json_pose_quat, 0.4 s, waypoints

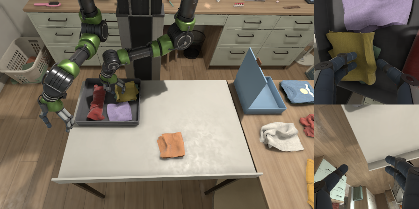R 465 -352 161, 42 0 -91, 20 98 9, 77, tips 0 -48 145, 12 46 146, -12 46 146. L 189 -141 48, 0 27 -96, 0 -96 -27, 40, tips 0 29 145, 12 -28 147, -12 -28 147. Base. Camera 828 35 868, -55 5 -83, 4 100 3
{"right": {"position": [0.465, -0.352, 0.161], "rotation": [0.213, 0.106, 0.971, 0.024], "gripper": 0.077, "thumb": [0.000, -0.048, 0.145], "index": [0.012, 0.046, 0.146], "middle": [-0.012, 0.046, 0.146]}, "left": {"position": [0.189, -0.141, 0.048], "rotation": [0.138, -0.990, 0.000, 0.001], "gripper": 0.040, "thumb": [0.000, 0.029, 0.145], "index": [0.012, -0.028, 0.147], "middle": [-0.012, -0.028, 0.147]}, "base": [0.000, 0.000, 0.000]}

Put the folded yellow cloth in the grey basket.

{"right": {"gripper": 0.078, "index": [0.012, 0.047, 0.146], "middle": [-0.012, 0.047, 0.146]}, "left": {"position": [0.189, -0.147, 0.051], "rotation": [0.105, -0.994, 0.004, 0.000], "thumb": [0.000, 0.029, 0.146]}}
